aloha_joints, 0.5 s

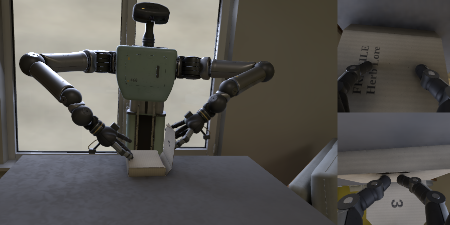R joints 87 44 -110 104 -30 25 -36, 479 -18 876, -14 75 -64, -98 -19 -2, 8, tips 0 -14 145, 23 102 129, 0 12 147, -23 103 129. L joints 101 73 -117 126 -34 14 -24, 449 154 929, 15 -70 -70, 98 21 0, 63, tips 0 42 145, 23 -100 132, 0 -39 147, -23 -104 128. Torso joints 701. Base. Camera 1494 110 1255, -98 1 -19, 0 100 7
[1.769, 1.269, -2.043, 2.198, -0.587, 0.238, -0.419, 0.50, 0.000, 0.042, 0.145, 0.023, -0.100, 0.132, 0.000, -0.039, 0.147, -0.023, -0.104, 0.128, 1.513, 0.768, -1.917, 1.814, -0.516, 0.429, -0.632, 0.06, 0.000, -0.014, 0.145, 0.023, 0.102, 0.129, 0.000, 0.012, 0.147, -0.023, 0.103, 0.129, 0.701, 0.000, 0.000, 0.000]

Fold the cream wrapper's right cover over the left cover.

[1.787, 0.902, -1.979, 2.171, -0.733, 0.046, -0.127, 0.51, 0.000, 0.042, 0.145, 0.023, -0.103, 0.129, 0.000, -0.040, 0.147, -0.023, -0.103, 0.130, 1.506, 0.762, -1.922, 1.806, -0.518, 0.429, -0.633, 0.09, 0.000, -0.016, 0.146, 0.023, 0.103, 0.129, 0.000, 0.012, 0.147, -0.023, 0.103, 0.129, 0.703, 0.000, 0.000, 0.000]
